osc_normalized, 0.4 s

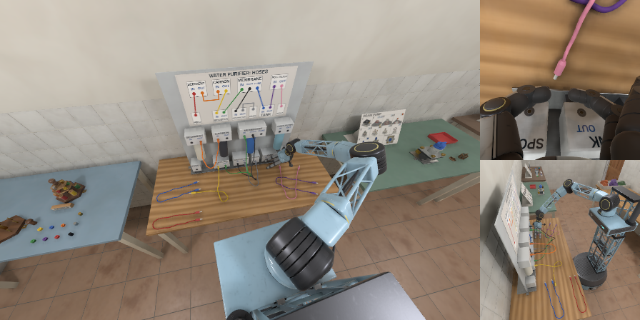R 734 -369 848, 27 7 -96, 0 100 7, 27, tips 0 -27 158, 30 123 158, 0 23 160, -30 125 157. Base. Head -16 50. Camera 14 182 1887, 62 -18 -77, -28 -96 0

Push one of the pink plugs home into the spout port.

[-0.140, 0.049, -0.138, 0.005, 0.040, 0.030, 0.65, 0.000, 0.000, 0.000, 0.000, 0.000, 0.000, 0.000, 0.000, 0.000, 0.000, 0.000, 0.000, 0.000, 0.000, 0.000, 0.000, 0.000]
